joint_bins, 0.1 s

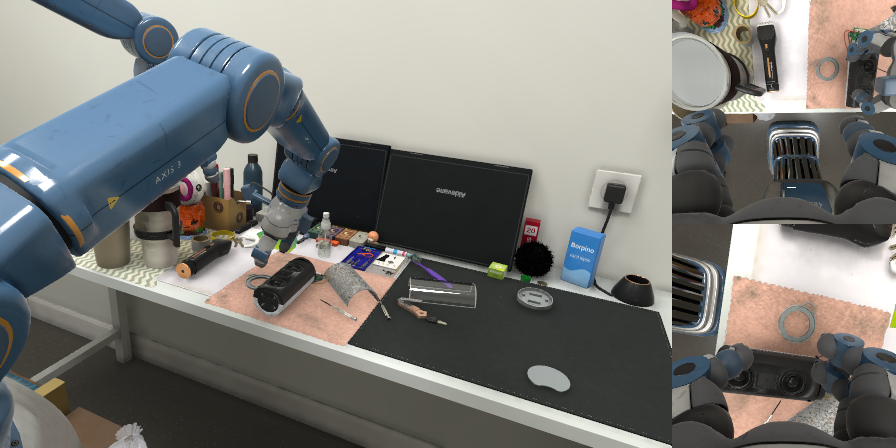R joints -4 62 -6 59 8 59 -12, 624 -82 95, 0 37 -93, 99 15 6, 54, tips 0 -39 110, 15 38 112, -15 38 112. L joints -27 37 -14 85 -19 52 118, 565 69 244, 24 1 -97, 4 -100 0, 103, tips 0 64 116, 15 -62 117, -15 -62 117. Torso joints 92. Camera -92 -522 473, 86 37 -36, 42 -91 5

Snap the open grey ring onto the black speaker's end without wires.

127 131 128 127 132 123 136 121 128 128 128 128 128 128 128 128 128 128 128 128 128 128 128 128 230 128 128 128 128 128 128 128 128 128 128
